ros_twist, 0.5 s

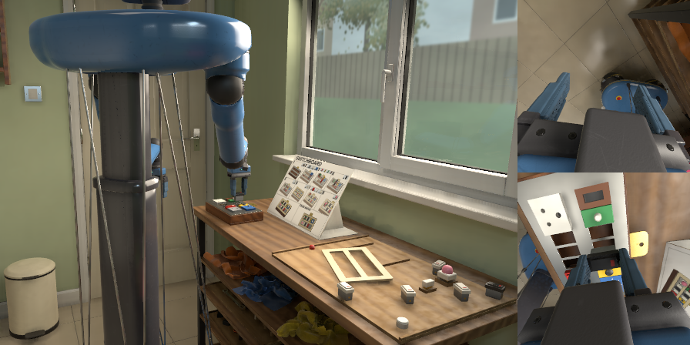R 634 -29 101, 0 0 -100, 77 -63 0, 44. L 535 350 76, 0 0 -100, 0 -100 0, 94. Base. Camera -1100 -761 548, 92 34 -18, 35 -94 2

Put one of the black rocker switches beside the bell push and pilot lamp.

right_twist: {linear: {x: 0.003, y: 0.000, z: -0.042}, angular: {x: 0.00, y: -0.02, z: 0.02}}
right_gripper: {position: 0.034}
left_twist: {linear: {x: 0.000, y: 0.000, z: 0.000}, angular: {x: 0.00, y: 0.00, z: 0.00}}
left_gripper: {position: 0.094}
cmd_vel: {linear: {x: 0.000, y: 0.000}, angular: {z: 0.000}}
